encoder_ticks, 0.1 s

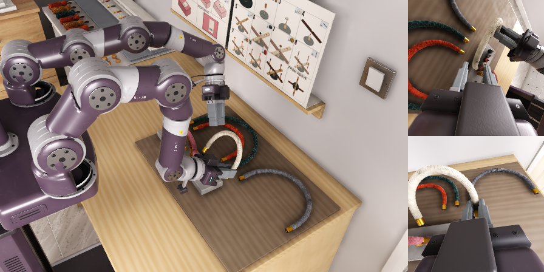R joints 3 43 49 98 0 -70 -5, 508 -216 99, 87 -6 -50, -2 -100 8, 15. L joints -12 84 -13 50 -141 -73 113, 562 -52 156, -26 -56 -79, -81 -31 49, 36. Torso joints 765. Base. Camera 36 -864 973, 37 64 -67, 86 -50 0
2085,2535,2609,3162,2052,1249,1989,15,1914,3004,1903,2614,441,1215,3336,36,765,0,0,2048

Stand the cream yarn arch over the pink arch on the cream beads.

2086,2535,2609,3162,2052,1248,1990,0,1910,3006,1906,2614,442,1222,3335,36,765,0,0,2048
